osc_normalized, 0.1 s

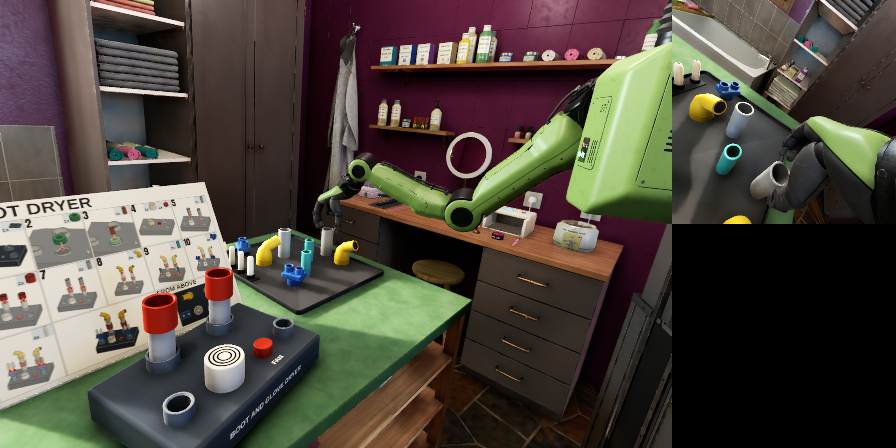R 655 -316 96, 0 0 -100, 90 -44 0, 50, tips 15 14 124, 24 79 125, 7 79 125, -10 40 66. Base. Camera 350 688 431, 26 -92 -30, -95 -29 7

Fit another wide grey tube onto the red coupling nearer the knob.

[-0.001, 0.003, -0.021, 0.000, 0.000, 0.000, -0.04, 0.000, 0.000, 0.000, 0.000, 0.000, 0.000, 0.000, 0.000, 0.000, 0.000, 0.000, 0.000, 0.000, 0.000, 0.000]
